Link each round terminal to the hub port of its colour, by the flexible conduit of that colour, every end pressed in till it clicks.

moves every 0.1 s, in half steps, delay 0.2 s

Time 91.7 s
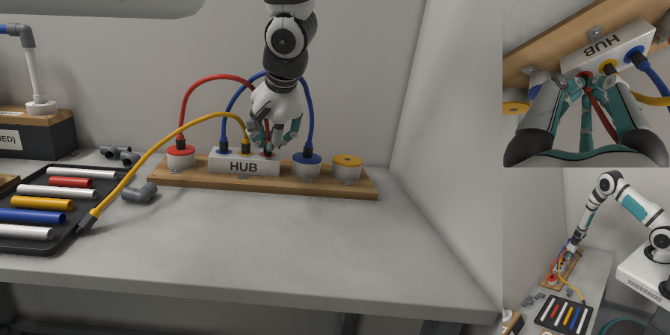C523 R510556423493588546485453587018t500484646i515495646m509514646r490515646l485495646e494412349

hold
hold
R497524495t500497500i503499500m481494491r518492492l497499500
R499516498t500494500i506498500m484497492r515496493l494498501
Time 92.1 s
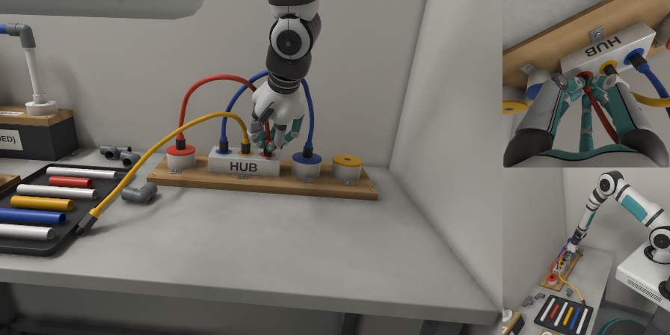C523 R510556423491588546481453586018t500484646i515495646m509515646r490515646l485495646e495413349

R499512498t500491500i509497500m487501493r512500494l491497501
R498508496t500492500i508497500m488504494r510503495l491498500
R497506495m489505495r509504496
R499504494m490505496r509504497l497499500
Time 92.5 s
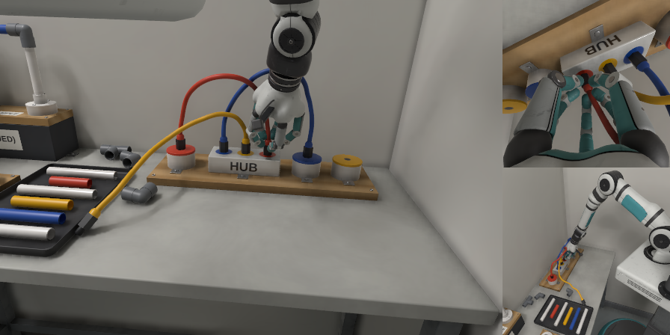C523 R511556423490589545481454587022t500478646i520494646m510514645r490515645l480493647e494412349

R500500491m491505497r508504498
R502496486m491505498r507504499
R504494471m492504499r506503500
R507494459m492503499r505501500
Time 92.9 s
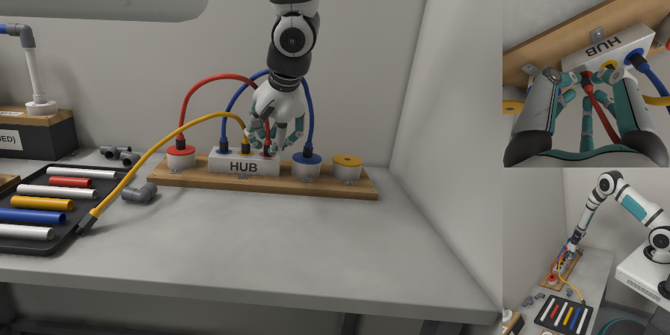C523 R511556423490589544482455588032t500473646i525492646m511519644r489519644l475492646e494412349

R510496447m493500498
R511500439m494495497r504494498
R510504436m495491496r504489496
R505512449m506496501r495496500
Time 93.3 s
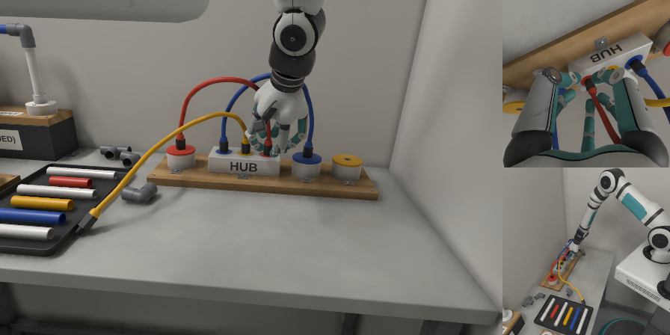C523 R512556417490590543481456588046t500473646i525492646m511531647r487531648l475492647e496409346

R501522455m509498502r493499501
R500524458
R502522462
R501518469
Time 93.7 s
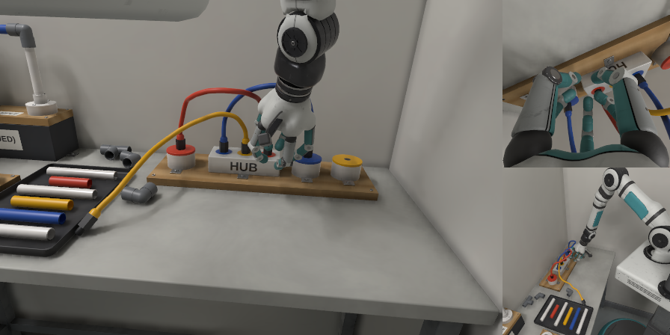C523 R513558405491590543482456588035t500473646i525492646m511522645r488521645l475492647e499408344

R499510478r499500501
R500504487
R501502493
hold
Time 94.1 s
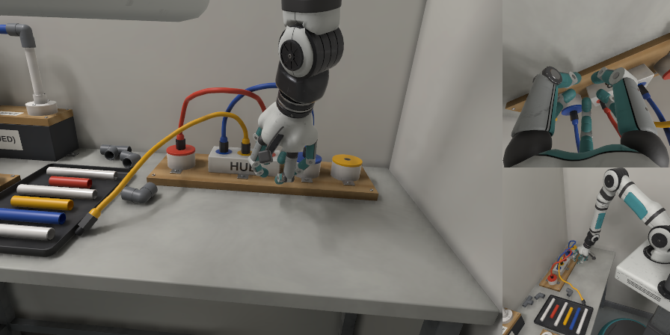C523 R513562399490590543482456588038t500473646i525492646m515522646r485522646l475492647e501409343

hold
R499498498
R496498495t500499500i501500500m501501501r499501500l499500500
R474496488498504505500
R450494477495510513500
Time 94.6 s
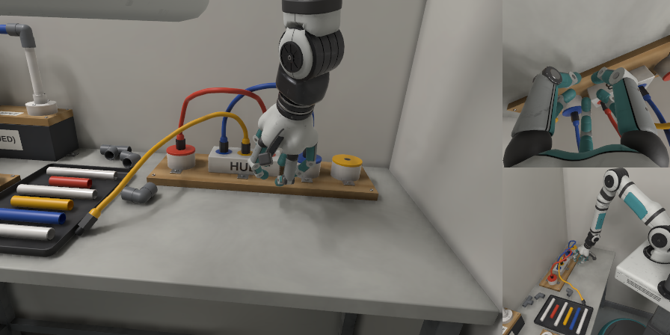C523 R513562398490590543482456588038t500473646i525492646m515522646r484522647l475492647e502410343

R426490464492516519500
R409490457488518521500
R403490453486520522500
R401490454486518522500
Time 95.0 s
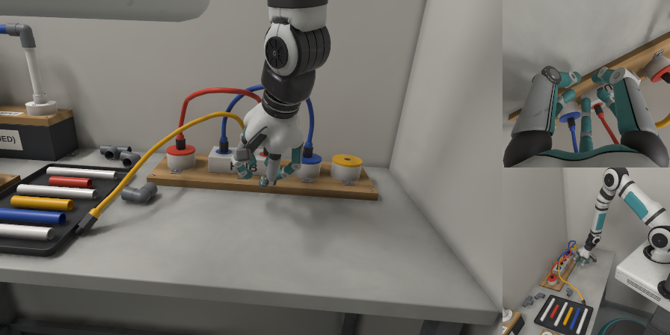C523 R504561394486590541491458590040t500472646i526492646m516523647r483523647l474492647e498407344

R401490454486516522500
R401490454483516521500
R404488455483514519500
R404488455484512518500
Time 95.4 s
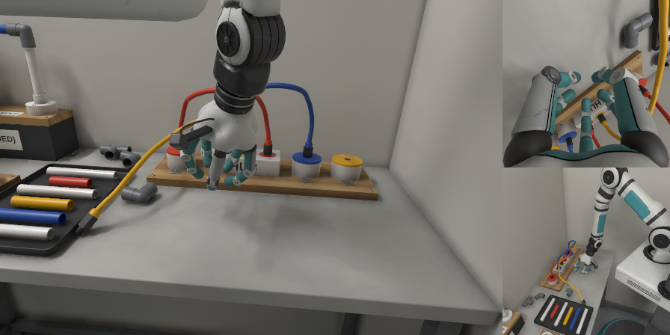C523 R482560384477591534510468594040t500472646i526492646m516523647r483523647l474492647e489402345

R403490453484512517500
R405490454484510514500
R414492459486508513500
R428492465487506510500
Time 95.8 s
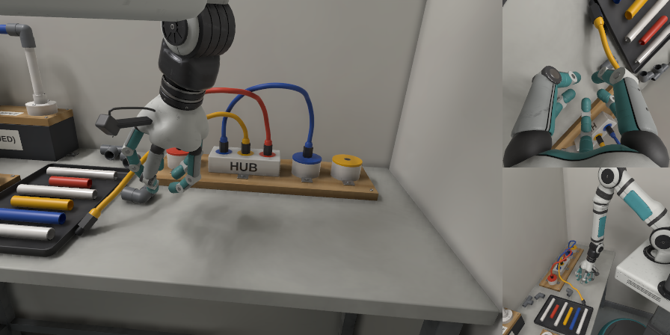C523 R461557374469592525523482596040t500472646i526492646m516523647r483523647l474492647e478399346

R451494477491502509500
R470496483495500504500
R486498489497500504500
R493496494
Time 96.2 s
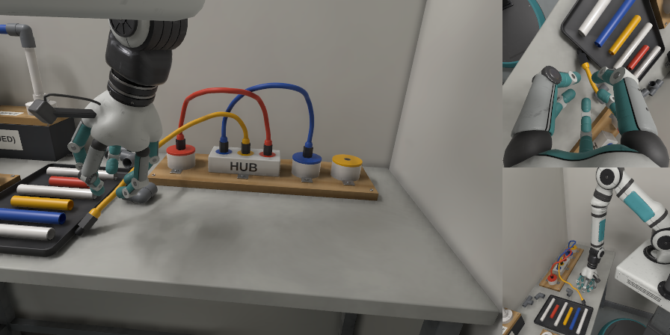C523 R445556367463591518528493596040t500472646i526492646m516523647r483523647l474492647e468397347

hold
hold
hold
R496508497500504500500
